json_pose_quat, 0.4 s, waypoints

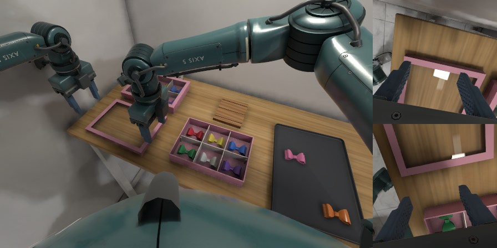R 437 48 81, 0 0 -100, 87 -49 0, 68. L 569 268 83, -1 1 -100, 86 -51 -1, 68. Base. Head -6 50. Camera 105 -8 489, 64 -7 -77, -10 -99 0
{"right": {"position": [0.437, 0.048, 0.081], "rotation": [0.001, -0.864, -0.504, -0.001], "gripper": 0.068}, "left": {"position": [0.569, 0.268, 0.083], "rotation": [0.007, -0.868, -0.497, 0.001], "gripper": 0.068}, "base": [0.000, 0.000, 0.000], "head": [-0.105, 0.873]}

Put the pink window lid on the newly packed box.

{"right": {"position": [0.464, 0.044, 0.080], "rotation": [0.002, -0.869, -0.494, 0.000]}, "left": {"position": [0.597, 0.261, 0.080]}}
